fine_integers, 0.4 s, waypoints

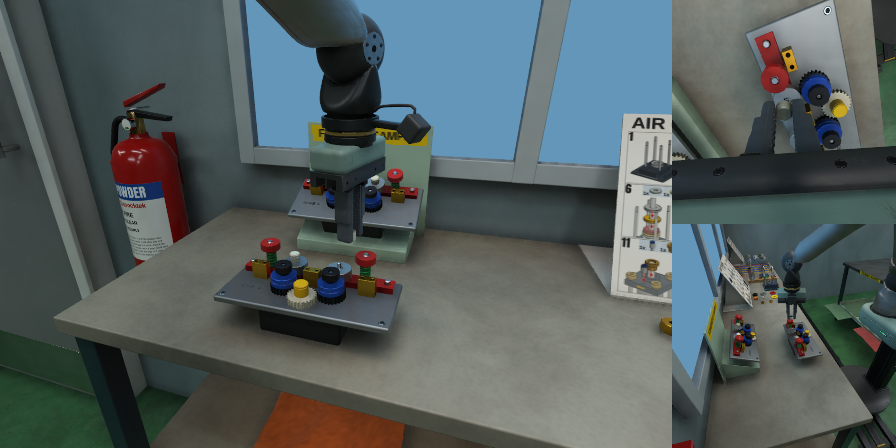R 541 -11 137, 0 0 -100, -97 26 -1, 15. Base. Camera 92 -137 345, 87 29 -39, 31 -95 -1
54079,-1096,13745,-19102,24906,-69,1532,0,0,0

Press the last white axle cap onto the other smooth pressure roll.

54286,626,12753,-19070,24870,50,1077,2,-9,0
